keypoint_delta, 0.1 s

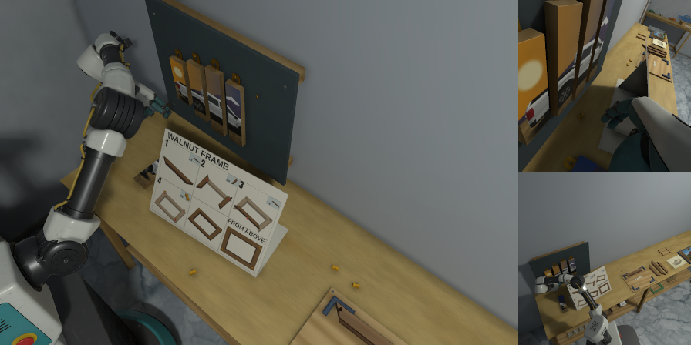R -310 879 884, 22 94 27, 81 -2 -59, 76, tips 15 1 125, 24 92 126, 7 92 126, -10 40 66, -22 39 60. Base. Camera 1122, 1 81 59, 100 -2 0

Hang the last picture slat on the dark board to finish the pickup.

R506552506468510471473515463t500500500i500500500m500500500r500500499l500500499 B500500500
